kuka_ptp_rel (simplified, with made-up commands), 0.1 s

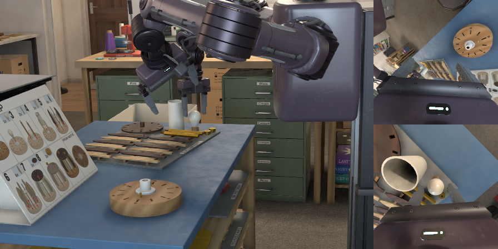R joints 107 72 -131 49 -74 20 -52, 409 -676 81, 0 0 -100, -86 -51 0, 62. L joints 116 61 -98 124 -57 41 117, 375 71 294, -16 -62 -77, 76 41 -49, 110. Torso joints 770. Base. Camera 171 1512 574, 12 -96 -24, -99 -11 -4

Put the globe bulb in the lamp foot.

R: PTP_REL {A1 -1.34, A2 -0.26, A3 0.15, A4 -0.21, A5 1.12, A6 0.50, A7 0.49}
